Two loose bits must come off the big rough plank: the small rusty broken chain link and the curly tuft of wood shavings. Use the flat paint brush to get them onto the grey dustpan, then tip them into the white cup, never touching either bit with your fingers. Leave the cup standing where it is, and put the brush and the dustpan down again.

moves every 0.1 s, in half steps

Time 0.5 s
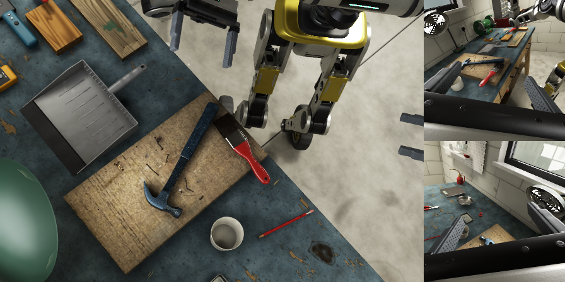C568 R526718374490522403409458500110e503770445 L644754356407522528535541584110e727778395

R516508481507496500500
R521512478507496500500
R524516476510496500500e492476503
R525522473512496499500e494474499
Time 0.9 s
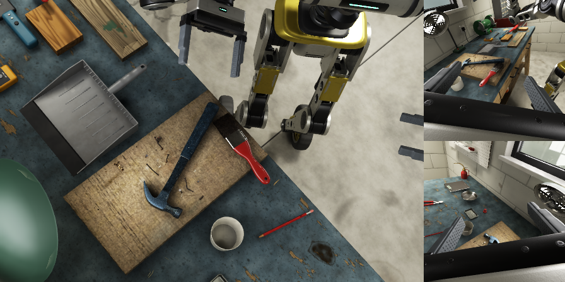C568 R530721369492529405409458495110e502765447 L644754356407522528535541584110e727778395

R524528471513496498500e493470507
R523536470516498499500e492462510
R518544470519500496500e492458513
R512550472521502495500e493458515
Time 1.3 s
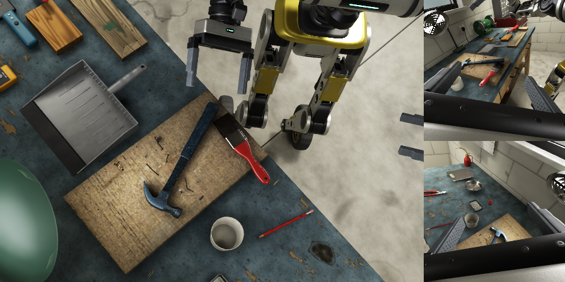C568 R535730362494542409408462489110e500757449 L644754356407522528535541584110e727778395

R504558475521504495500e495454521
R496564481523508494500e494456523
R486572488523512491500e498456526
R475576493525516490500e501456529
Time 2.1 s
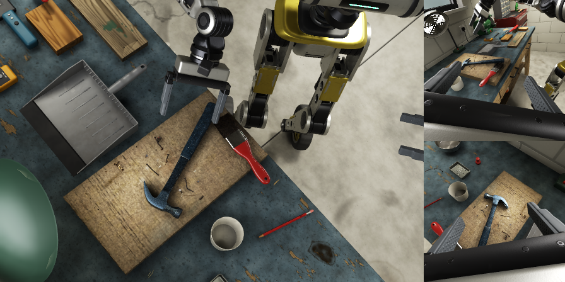C568 R521763362482571432402479503110e500737462 L644754356407522528535541584110e727778395

R429580542520534486500e511464544
R425574553519536485500e514466541
R425570560516538484500e515470543
R427566566512540486500e515476543
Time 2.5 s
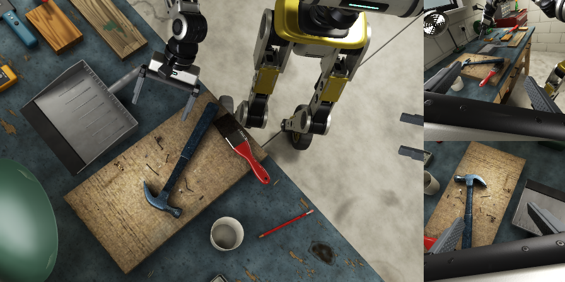C568 R505779374474581448405489529110e504730471 L644754356407522528535541584110e727778395

R431560573511538488500e517478542
R435554575510538486500e518480539
R441550576508536487500e519482538
R450544574506534488500e519486533
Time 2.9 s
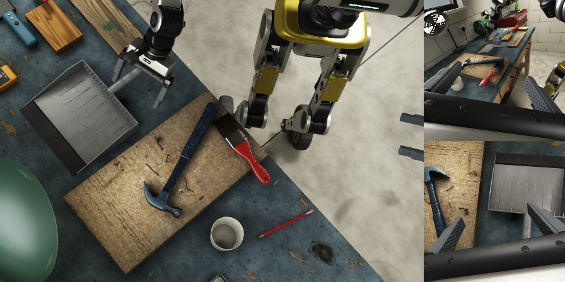C568 R491791390470587461416495554110e508725480 L644754356407522528535541584110e727778395

R457536571505532489500e517488532
R464532564504528492500e516488526
R470528555503524493500e513494522
R477522548501520494500e512498521
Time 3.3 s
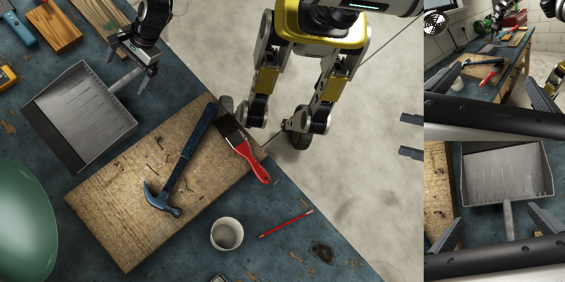C568 R484798404469590469429499570110e511723486 L644754356407522528535541584110e727778395

R484516536502516496500
R490512524500510497500
R495506513502506499500
hold
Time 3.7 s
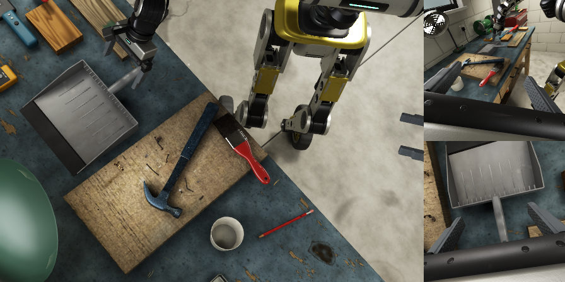C568 R482800408468591472434500575110e513722489 L644754356407522528535541584110e727778395

R500500500500500500500
hold
hold
R496526498500500500460
R492558496500500500460
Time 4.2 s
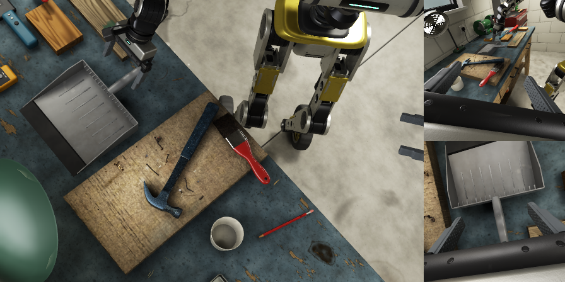C568 R481802408468591472434500575098e512723488 L644754356407522528535541584110e727778395

R489584495500500500460
R487596492500500500482
R485586489
R484568487
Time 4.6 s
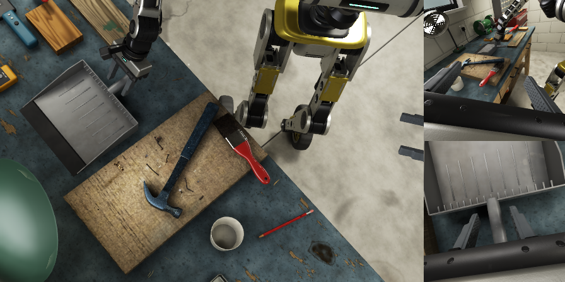C568 R478821406468591472434500575052e506729480 L644754356407522528535541584110e727778395

R486548488
R489530491
R492514496
hold
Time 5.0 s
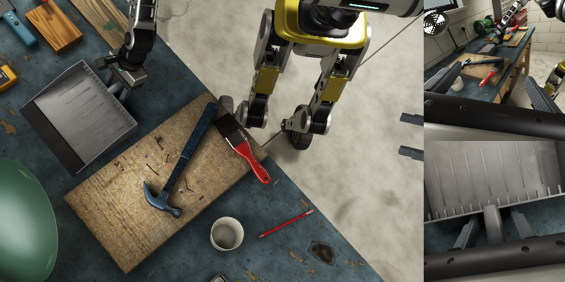C568 R476829404468591472434500575052e504734475 L644754356407522528535541584110e727778395

R500500500
R500500500500500500460
R500500500500500500460
R500500500500500500460
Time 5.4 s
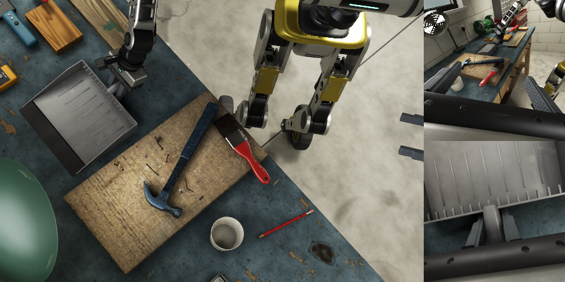C568 R476829404468591472434500575021e504734475 L644754356407522528535541584110e727778395

hold
R500498500
R500488500
R498476504
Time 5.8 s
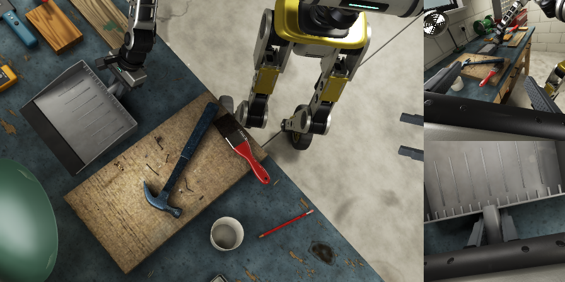C568 R476828404469591473434500575022e504733475 L644754356407522528535541584110e727778395

R494460509498496501500
R491450516497494502500
R486458529497486502500e521474537
R479476539498476501500e521476534
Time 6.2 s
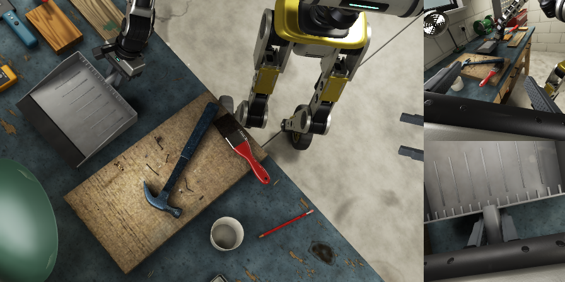C568 R474820408471591470429501571022e507728481 L644754356407522528535541584110e727778395

R469490546501470502500e519482531
R466496546500466503500
R464498542500466503500
R463498538500466503500
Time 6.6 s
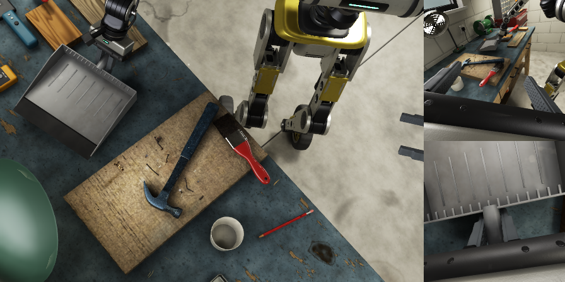C568 R467819418479591464414500551022e510727488 L644754356407522528535541584110e727778395

R466500531500466503500
R468500527498466504500
R468500520500464503500
R469500515498464501500
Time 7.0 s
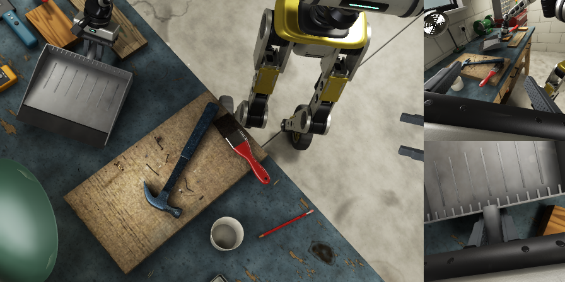C568 R460819424489591460404500526022e511736493 L644754356407522528535541584110e727778395

R471500508498464501500
R473500504500464503500
R476498500498466501500
R477498494498466501500
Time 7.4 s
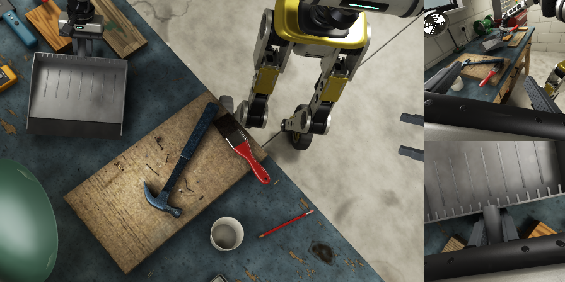C568 R454819425501591458400500499022e508743489 L644754356407522528535541584110e727778395

R480500489498464501500
R484500487498464501500
R486500480498466501500
R491500477498466501500
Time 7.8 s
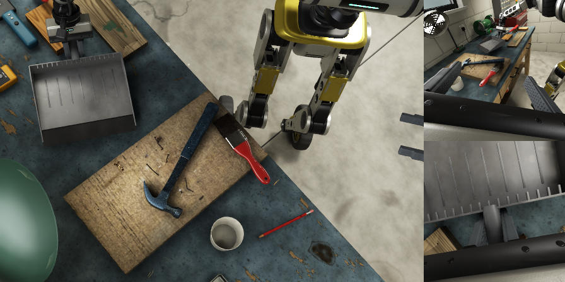C568 R450819423512591459404500472022e503747479 L644754356407522528535541584110e727778395

R496500473498466501500
R499500471498466501500
R503500469500466500500
R508502465499466498500
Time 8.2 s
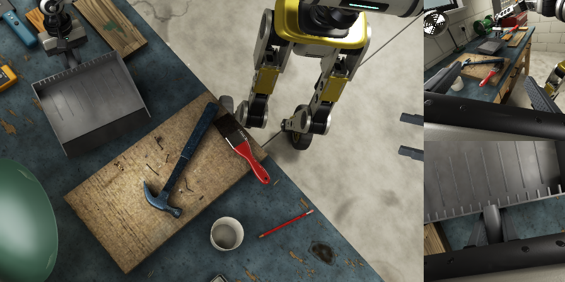C568 R450820416522591464415500447022e500749466 L644754356407522528535541584110e727778395

R511514468499472498500
R513528474498482501500
R513534481500490500500
R514534485499496498500
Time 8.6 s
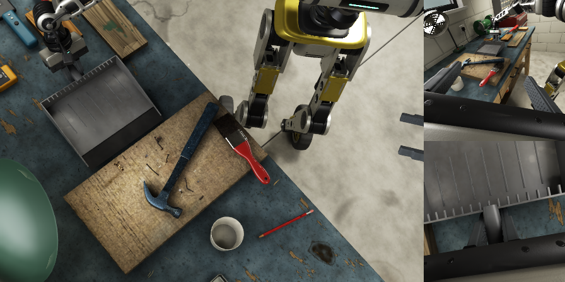C568 R452825410527591468425500434022e499751456 L644754356407522528535541584110e727778395

R512522486
R511510488
R507502493
R505500497
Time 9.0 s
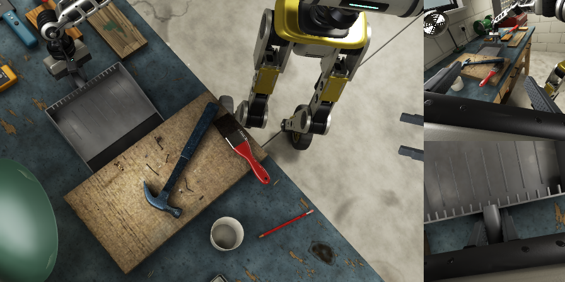C568 R454829408528591468425500434022e499751454 L644754356407522528535541584110e727778395

hold
hold
R502500496500500500530
hold
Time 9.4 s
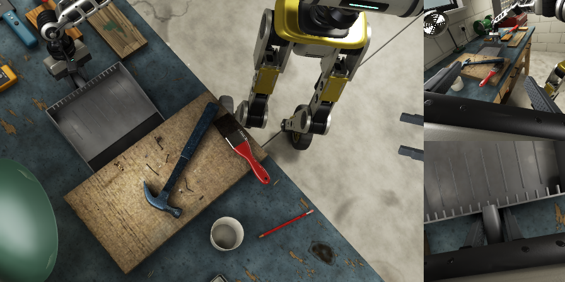C568 R455829408528591469425500434045e499751454 L644754356407522528535541584110e727778395

hold
hold
R500496497
R498484501
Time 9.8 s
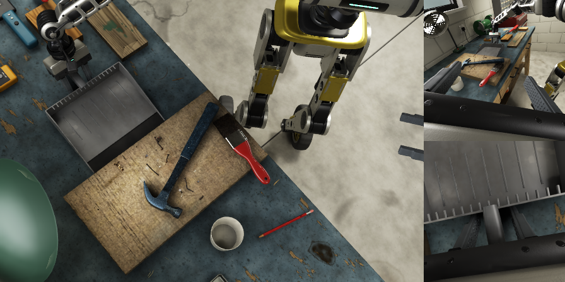C568 R454828408528591469425500434052e499751454 L644754356407522528535541584110e727778395

R498468504
R502442503
R509422499
R528420488
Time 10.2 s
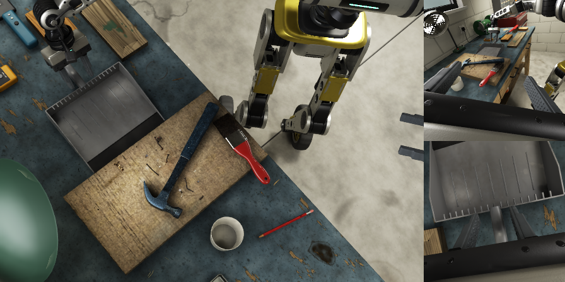C568 R456815408528591468425500434052e500750462 L644754356407522528535541584110e727778395

R548432474500502500500
R570456463
R588480458
R598492456500502497500
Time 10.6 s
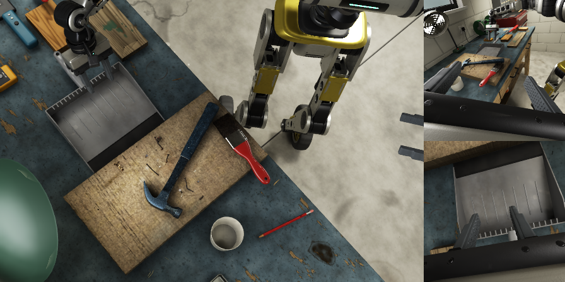C568 R472806399527591468424500435052e501748472 L644754356407522528535541584110e727778395

R600496454
R602498453500502500500e502502513
R602498453500504500500e499504506
R600496452e497500495
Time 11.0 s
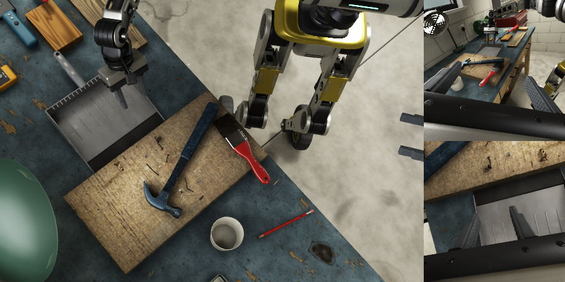C568 R494806389526591468423500437052e502748475 L644754356407522528535541584110e727779395

R600498454499502498500e496498483
R600498454499502498500e494500475
R600496454e493502466
R600496454500502500500
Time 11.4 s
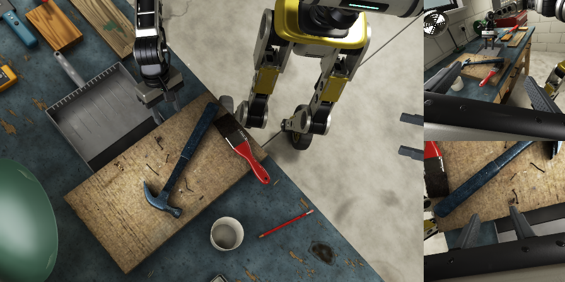C568 R517805379526591467422500437052e501748470 L644754356407522528535541584110e727779395

R599498453
R599498453499504498500
R600498454
R600496454
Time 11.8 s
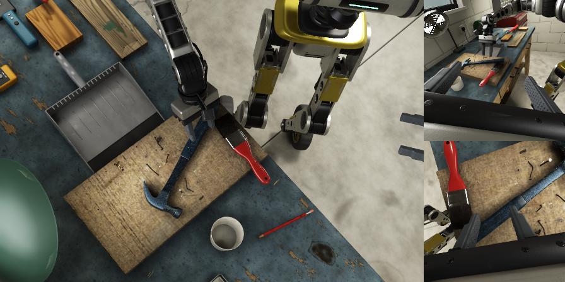C568 R539804368525591466421499439052e499748456 L644754356407522528535541584110e727779395

R600496454502502499500
R597496454502504499500e508500407
R597496454e518496404
R597496454497502500500
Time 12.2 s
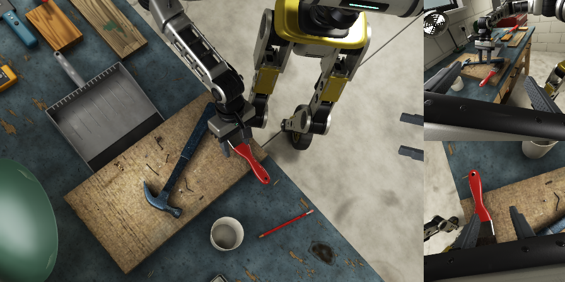C568 R561804358525591466420500440052e502749436 L644754356407522528535541584110e727778395

R591498458500504500500
R569498469
R544498479
R520500491
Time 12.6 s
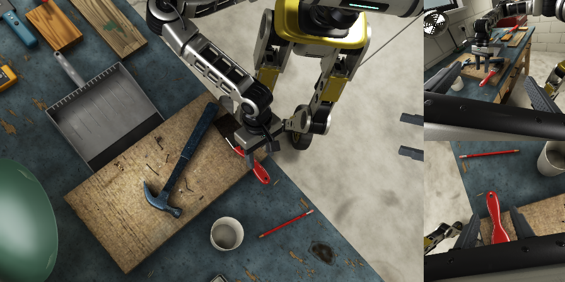C568 R574803352524591466419500442052e508749420 L644754356407522528535541584110e727778395

R506500498
R500500500
hold
R500504500500500500492
R503524498
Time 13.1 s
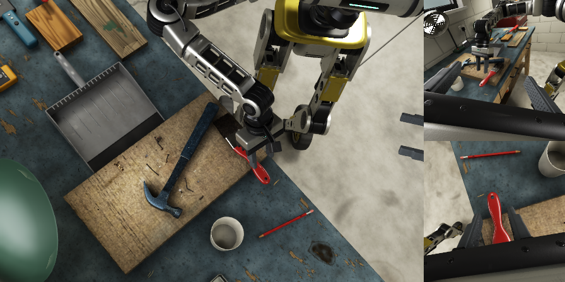C568 R575804352525591466419500442044e508749420 L644754356407522528535541584110e727778395

R507548495
R509568491501502502500
R512576489
R512568486e517520476
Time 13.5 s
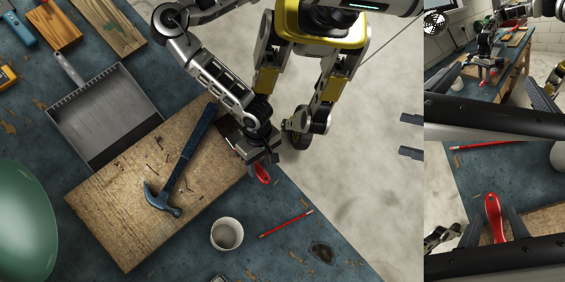C568 R577819350524591467418500442044e511755416 L644754356407522528535541584110e727778395

R513552484
R511538488
R508530490
hold
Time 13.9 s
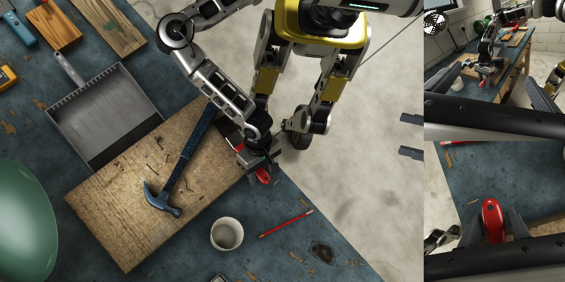C568 R579827347523591467418500442044e514758412 L644754356407522528535541584110e727778395

R502504499
hold
R500500500500500500460
R500498500500500500460
R500498500500500500468
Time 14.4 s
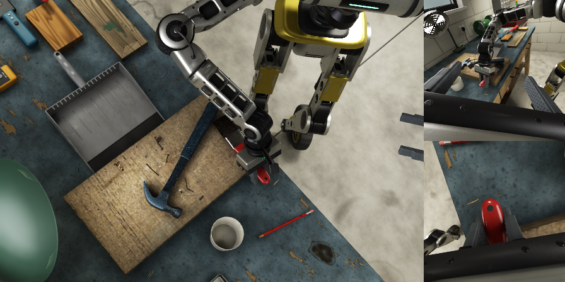C568 R579827347523591467418500442030e514758412 L644754356407522528535541584110e727778395

hold
R500496500
R500488500
R499468498498500497500
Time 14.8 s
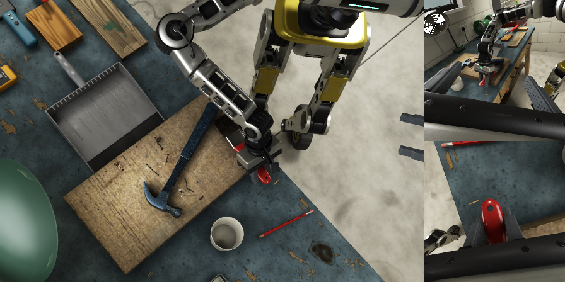C568 R579825347524591466418500442030e514758412 L644754356407522528535541584110e727778395

R499444498494500495500
R493426497489500491500
R488420494484498484500
R478426493482494478500
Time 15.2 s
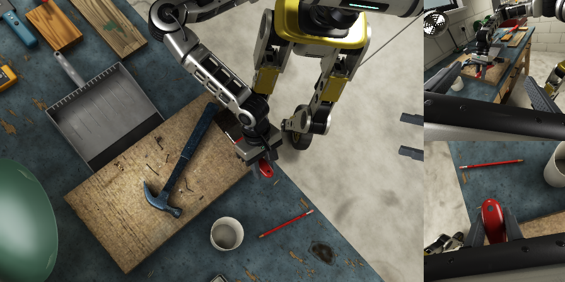C568 R577809346533584458419502441030e509754418 L644754356407522528535541584110e727778395

R469434490480492475500
R461438493479492473500
R457440494478492472500
R453442496476492473500
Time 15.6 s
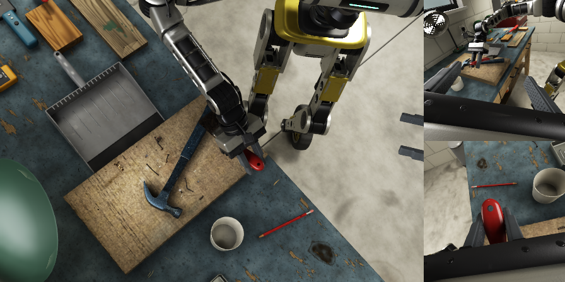C568 R568796345552568447424508436030e503752433 L644754356407522528535541584110e727778395

R450444501477492474500
R446444503477490474500
R445444505478490472500
R440446505478492472500
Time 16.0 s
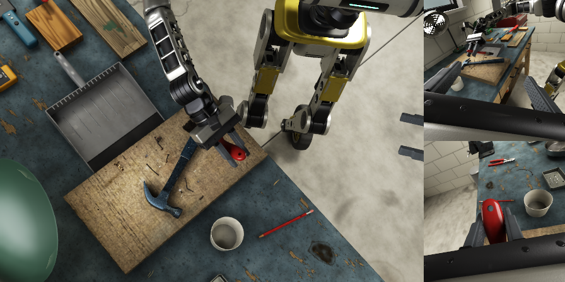C568 R556783345567546441430512430030e500751446 L644754356407522528535541584110e727778395

R438448509476492473500
R438452512476490473500
R436460513476490473500
R443474516477492474500
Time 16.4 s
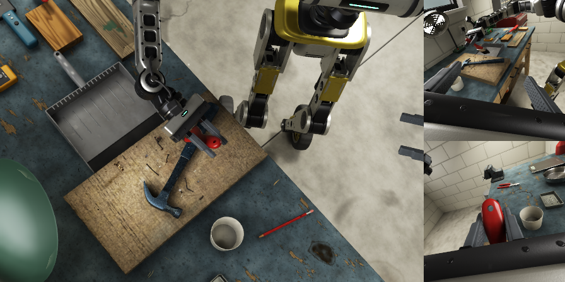C568 R541774348577521440437512423030e499750452 L644754356407522528535541584110e727778395

R455494517480494475500
R470508516483494480500
R482512513488496486500
R492510506493498493500
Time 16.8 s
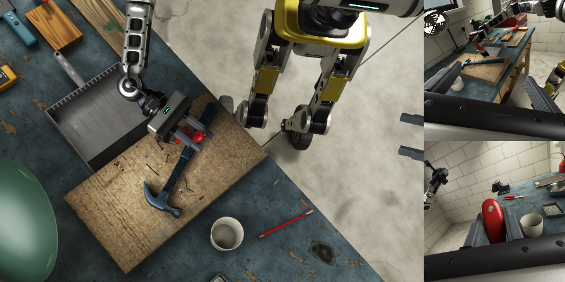C568 R535775351581503441441511420030e499751452 L644754356407522528535541584110e727778395

hold
R500500500
hold
hold
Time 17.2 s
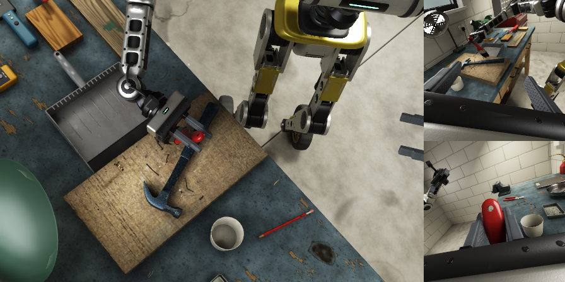C568 R535776351581503441442511420030e500751451 L644754356407522528535541584110e727778395

R500516500
R498528504
R483520521
R465506541
